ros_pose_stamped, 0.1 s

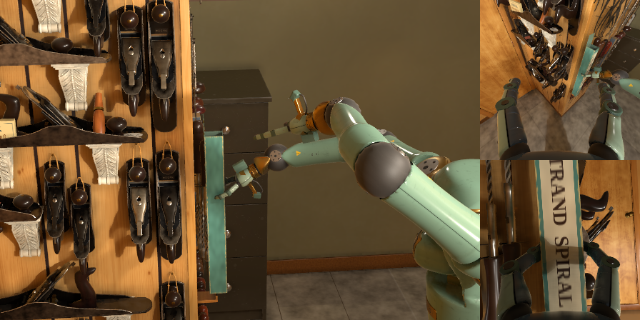R 453 -517 155, 86 1 -50, -1 100 0, 30, tips 0 -19 94, 0 22 95. L 358 -212 420, 66 -65 -37, -70 -71 -1, 83, tips 0 50 96, 0 -49 97. Camera 569 1282 949, -9 -93 -36, -100 10 0
right_pose: {position: {x: 0.4533, y: -0.5167, z: 0.1551}, orientation: {x: -0.001, y: 0.867, z: 0.003, w: 0.498}}
right_gripper: {position: 0.0298}
right_thumb: {thumb_x: 0.0000, thumb_y: -0.0187, thumb_z: 0.0941}
right_index: {index_x: 0.0000, index_y: 0.0219, index_z: 0.0952}
left_pose: {position: {x: 0.3582, y: -0.2124, z: 0.4198}, orientation: {x: 0.766, y: -0.316, z: 0.519, w: 0.210}}
left_gripper: {position: 0.0832}
left_thumb: {thumb_x: 0.0000, thumb_y: 0.0495, thumb_z: 0.0964}
left_index: {index_x: 0.0000, index_y: -0.0493, index_z: 0.0967}

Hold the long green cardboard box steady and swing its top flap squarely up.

right_pose: {position: {x: 0.4731, y: -0.5286, z: 0.1545}, orientation: {x: -0.003, y: 0.866, z: 0.001, w: 0.500}}
right_gripper: {position: 0.0151}
right_thumb: {thumb_x: 0.0000, thumb_y: 0.0163, thumb_z: 0.0703}
right_index: {index_x: 0.0000, index_y: -0.0240, index_z: 0.0489}
left_pose: {position: {x: 0.3583, y: -0.2118, z: 0.4199}, orientation: {x: 0.766, y: -0.316, z: 0.519, w: 0.210}}
left_thumb: {thumb_x: 0.0000, thumb_y: 0.0497, thumb_z: 0.0964}
